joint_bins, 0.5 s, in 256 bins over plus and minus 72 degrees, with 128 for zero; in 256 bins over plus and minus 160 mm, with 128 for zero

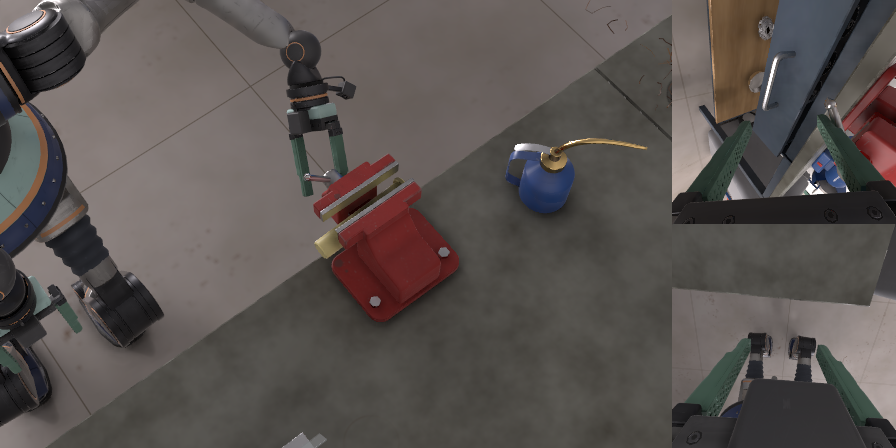R joints 115 9 -90 82 -66 97 -106, 411 9 999, 0 0 -100, 0 -100 0, 80. L joints 122 126 -133 98 120 -47 -122, 342 505 765, 73 -35 -59, 69 36 63, 79. Torso joints 236. Camera 1016 77 2232, -37 25 -90, 60 80 -3

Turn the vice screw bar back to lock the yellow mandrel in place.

128 129 128 129 128 128 128 255 112 127 164 144 124 116 154 255 128
